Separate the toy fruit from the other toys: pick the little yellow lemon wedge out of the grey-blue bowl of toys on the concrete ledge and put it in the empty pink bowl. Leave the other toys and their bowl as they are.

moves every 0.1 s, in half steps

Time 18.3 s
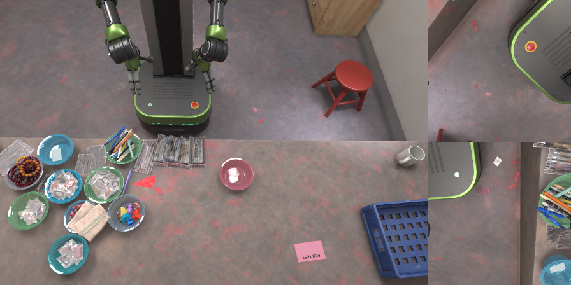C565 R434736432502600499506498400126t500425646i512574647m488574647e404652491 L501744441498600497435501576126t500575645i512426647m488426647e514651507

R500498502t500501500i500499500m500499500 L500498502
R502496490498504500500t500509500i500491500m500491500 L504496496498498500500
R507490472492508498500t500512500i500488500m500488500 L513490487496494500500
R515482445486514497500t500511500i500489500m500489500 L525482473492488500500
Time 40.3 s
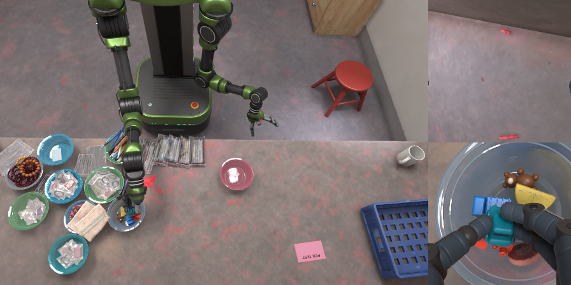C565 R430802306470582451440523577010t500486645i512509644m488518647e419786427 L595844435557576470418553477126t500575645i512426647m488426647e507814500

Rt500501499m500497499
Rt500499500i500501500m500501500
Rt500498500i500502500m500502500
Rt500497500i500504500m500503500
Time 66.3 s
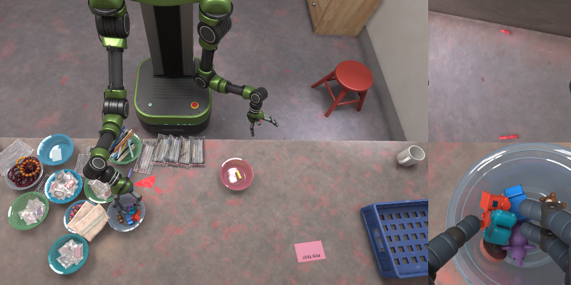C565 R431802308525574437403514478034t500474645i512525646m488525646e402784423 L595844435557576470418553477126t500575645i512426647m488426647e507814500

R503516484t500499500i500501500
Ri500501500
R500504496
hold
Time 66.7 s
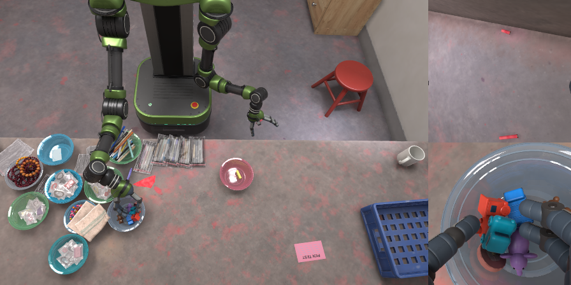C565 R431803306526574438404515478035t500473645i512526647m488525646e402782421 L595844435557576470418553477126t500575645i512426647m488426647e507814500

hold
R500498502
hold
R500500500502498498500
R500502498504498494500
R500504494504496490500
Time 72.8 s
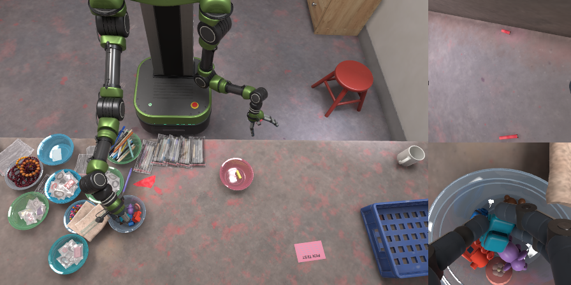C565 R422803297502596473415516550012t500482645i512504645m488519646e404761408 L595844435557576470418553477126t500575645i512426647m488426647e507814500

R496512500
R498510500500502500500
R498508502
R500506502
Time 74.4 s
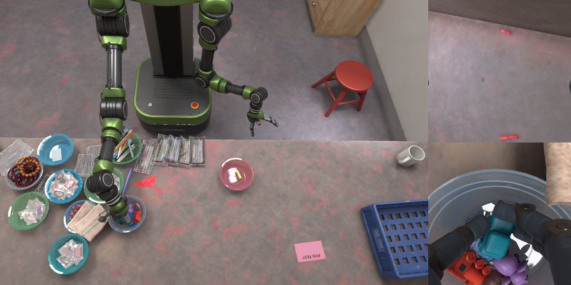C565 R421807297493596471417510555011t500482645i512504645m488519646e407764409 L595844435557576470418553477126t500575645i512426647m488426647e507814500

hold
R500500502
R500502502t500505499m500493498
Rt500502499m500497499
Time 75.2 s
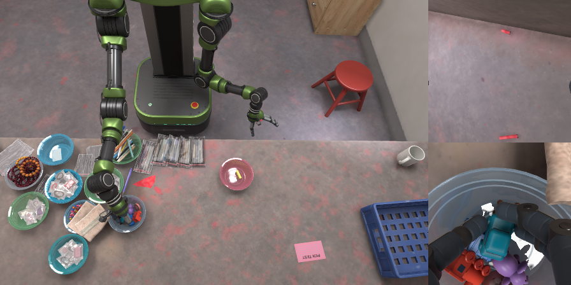C565 R421808298493596472417510555017t500479645i512506645m488521647e407764409 L595844435557576470418553477126t500575645i512426647m488426647e507814500

Ri500505500m500503500
Rt500499500i500513501m500499500
Rt500499500i500515501m500501500
R502496502
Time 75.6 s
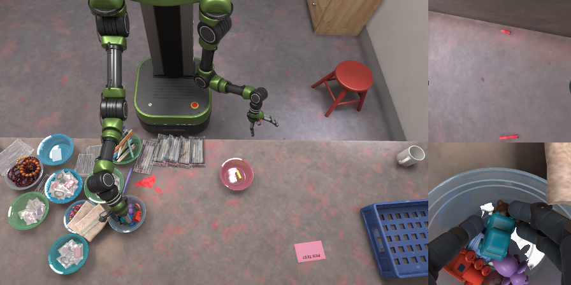C565 R421808298493596472417510555027t500477645i512518646m488523647e407764409 L595844435557576470418553477126t500575645i512426647m488426647e507814500

R504494504i500507501m500501500
R506490508t500499501
R506484510t500498501i500503501m500501500
R509474516494492502500
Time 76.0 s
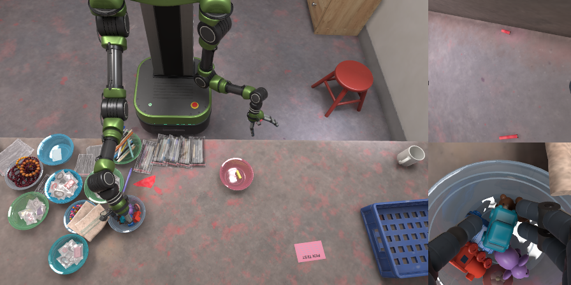C565 R422806299493596471417511555031t500475646i512524647m488524647e407765410 L595844435557576470418553477126t500575645i512426647m488426647e507814500

R511464521490484504500t500496500i500504500m500504500
R513454529484472505500
R512444533478466507500i500503500
R512440539476460509500t500496500i500504500m500504500
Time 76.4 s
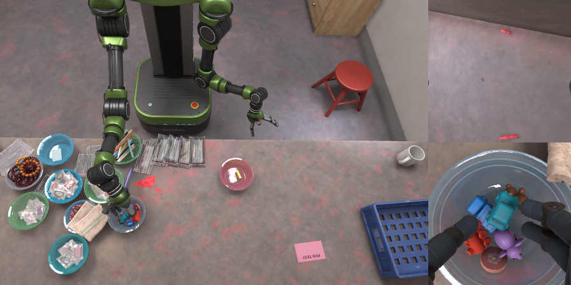C565 R424798303495592461409512540038t500472646i512527647m488527647e407772414 L595844435557576470418553477126t500575645i512426647m488426647e507814500

R512440541474460509500i500504500
R510442543474458509500t500495500i500505500m500505500
R506448542474458509500t500497500m500503500
R504452540476458509500t500495500i500505500m500505500
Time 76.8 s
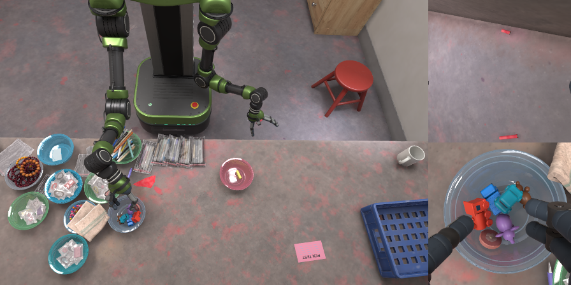C565 R426789309501585447402512516047t500467646i512532647m488532647e406779419 L595844435557576470418553477126t500575645i512426647m488426647e507814500

R504460538476460509500
R504466534476460509500t500495500i500505500m500505500
R503474530478462509500t500497500m500503500
R499482524482468507500
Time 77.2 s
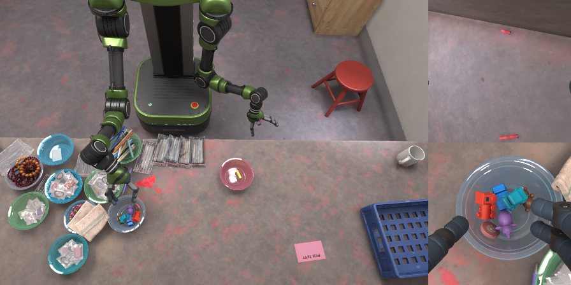C565 R427784314510577437401507492057t500462646i512536647m488536647e404784423 L595844435557576470418553477126t500575645i512426647m488426647e507814500

R499488516486476505500
R500494510
hold
R498498502498498500500
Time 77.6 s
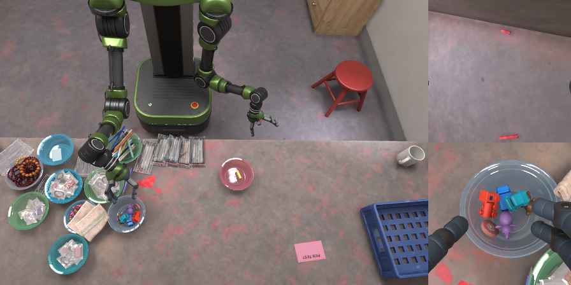C565 R427783316514574434401505484057t500462646i512537647m488536647e403785424 L595844435557576470418553477126t500575645i512426647m488426647e507814500

hold
hold
hold
hold
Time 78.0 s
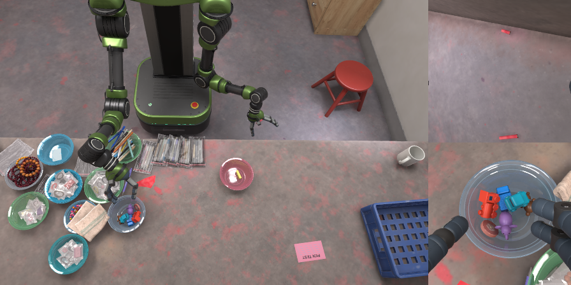C565 R427783316514574434401505484057t500462646i512537647m488536647e402785424 L595844435557576470418553477126t500575645i512426647m488426647e507814500

hold
hold
hold
hold
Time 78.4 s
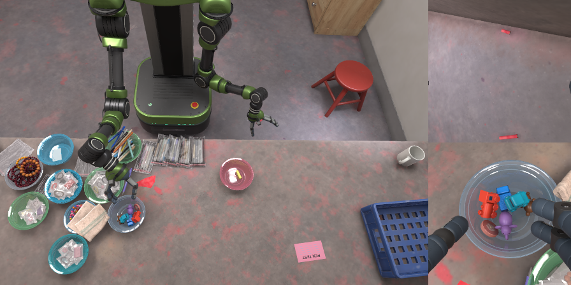C565 R427783316514574434401505484057t500462646i512537647m488536647e402785424 L595844435557576470418553477126t500575645i512426647m488426647e507814500

done
